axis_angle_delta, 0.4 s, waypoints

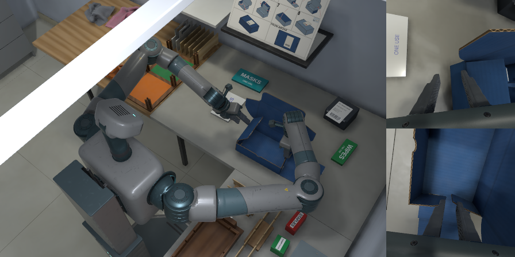R 657 -307 82, 5 0 -100, 98 19 5, 25. L 658 -46 95, 42 -32 -85, 18 -89 42, 48. Base. Camera -239 -719 1598, 38 45 -81, 67 -73 -8

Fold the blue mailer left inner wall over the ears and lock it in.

right position: -0.1 -0.1 -1.4; rotation: 0.22 0.97 0.12 0.9; gripper: 2.7
left position: 1.0 -2.8 -2.4; rotation: 0.96 -0.25 0.08 5.6; gripper: 5.0
base: 0.0 0.0 -0.1
